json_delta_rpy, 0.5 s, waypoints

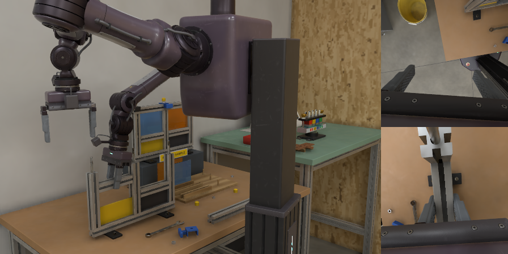R 444 51 888, 5 20 -98, 97 -25 0, 30. L 363 305 1116, 0 0 -100, -50 -87 0, 110. Base. Camera -467 1083 1344, 49 -85 -19, -86 -50 -1

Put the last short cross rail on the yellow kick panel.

{"right": {"position": {"x": 0.1, "y": 0.9, "z": -54.8}, "rotation": {"roll": 0.0, "pitch": -0.2, "yaw": 0.0}, "grip": 0.00}, "left": {"position": {"x": -0.1, "y": 0.3, "z": -0.1}, "rotation": {"roll": 0.0, "pitch": 0.1, "yaw": 0.0}}, "base": {"forward": 0.1, "left": 0.0, "turn_left": 0.0}}
